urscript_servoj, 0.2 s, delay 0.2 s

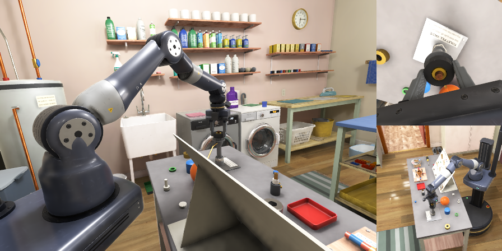R joints 17 62 47 0 71 168, 647 -184 966, 0 0 -100, -9 -100 0, 51. Torso joints 578. Base. Camera -183 -409 1216, 88 41 -23, 41 -91 -7
servoj([0.3032, 1.0827, 0.8256, -0.0029, 1.2348, 2.9339])
rq_move(136)
set_torso([0.578])
set_base([0.000, 0.000, 0.0000])

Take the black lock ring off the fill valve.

servoj([0.3053, 1.0774, 0.8354, 0.0031, 1.2256, 2.6231])
rq_move(160)
